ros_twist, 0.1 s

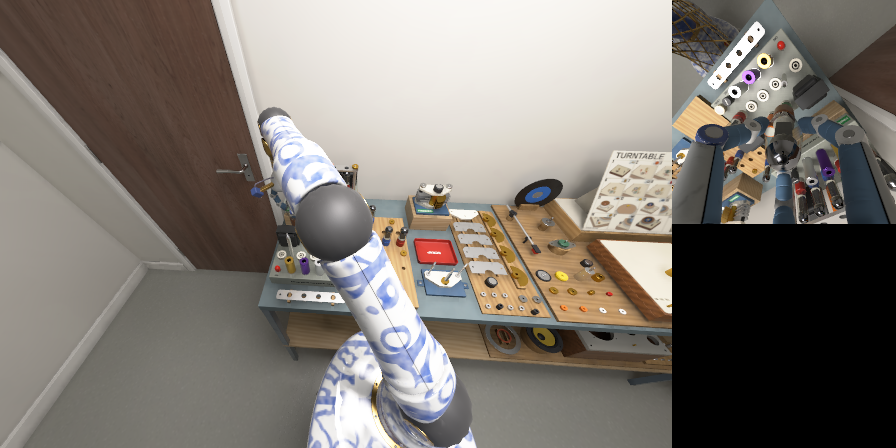R 501 312 1142, 1 -1 -100, 95 30 1, 35, tips 0 -27 145, 22 13 145, -22 12 145. Base. Head 3 48. Camera 19 155 1614, 67 4 -74, 5 -100 0

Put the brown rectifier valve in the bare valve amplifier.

twist: {linear: {x: -0.078, y: 0.177, z: -0.030}, angular: {x: 0.03, y: -0.01, z: -0.41}}
gripper: {position: 0.020}
thumb: {thumb_x: 0.000, thumb_y: 0.000, thumb_z: 0.000}
index: {index_x: 0.000, index_y: 0.000, index_z: 0.000}
middle: {middle_x: 0.000, middle_y: 0.000, middle_z: 0.000}
cmd_vel: {linear: {x: 0.000, y: 0.000}, angular: {z: 0.00}}
head: {pan: 0.00, tilt: 0.00}
